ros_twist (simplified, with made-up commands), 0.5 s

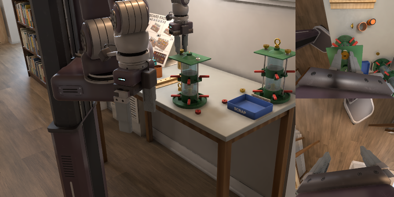R 189 -394 331, 0 0 -100, 34 94 0, 94. L 222 409 242, 0 0 -100, 86 51 0, 23. Base. Camera 345 -1055 686, -18 89 -42, 98 17 -6

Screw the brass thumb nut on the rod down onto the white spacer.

right_twist: {linear: {x: 0.000, y: 0.000, z: 0.000}, angular: {x: 0.00, y: 0.00, z: 0.00}}
right_gripper: {position: 0.094}
left_twist: {linear: {x: 0.000, y: -0.001, z: 0.000}, angular: {x: 0.00, y: 0.00, z: -1.44}}
left_gripper: {position: 0.012}
cmd_vel: {linear: {x: 0.000, y: 0.000}, angular: {z: 0.000}}
